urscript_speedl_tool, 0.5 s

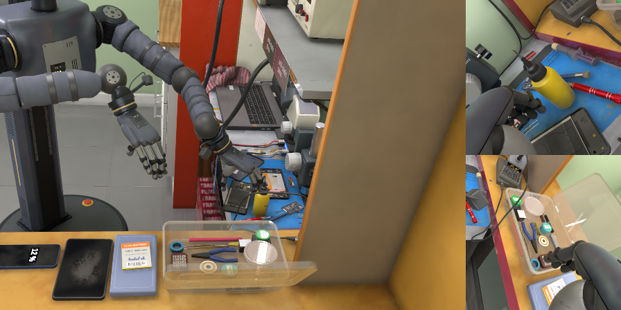R -147 726 1041, 0 100 0, 79 0 -62, 96, tips 15 -12 123, 21 106 124, 4 106 125, -13 107 122, -28 104 102. L 112 896 1179, 7 100 -1, -98 7 18, 81, tips 15 1 125, 21 -95 126, 4 -95 125, -12 -96 121, -27 -95 107. Camera 1711, 6 55 83, 99 -10 0

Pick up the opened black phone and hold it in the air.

speedl(in_tool([0.000, 0.000, 0.000, 0.00, 0.00, 0.00]), a=5) # right
rq_move(0) # right
set_thumb([0.000, 0.000, 0.000]) # right
set_index([0.000, 0.000, 0.000]) # right
set_middle([0.000, 0.000, 0.000]) # right
set_ring([0.000, 0.000, 0.000]) # right
set_little([0.000, 0.000, 0.000]) # right
speedl(in_tool([0.000, 0.002, 0.006, 0.03, 0.00, 0.02]), a=5) # left
rq_move(40) # left
set_thumb([0.000, 0.000, 0.000]) # left
set_index([0.000, 0.000, 0.000]) # left
set_middle([0.000, 0.000, 0.000]) # left
set_ring([0.000, 0.000, 0.000]) # left
set_little([0.000, 0.000, 0.000]) # left
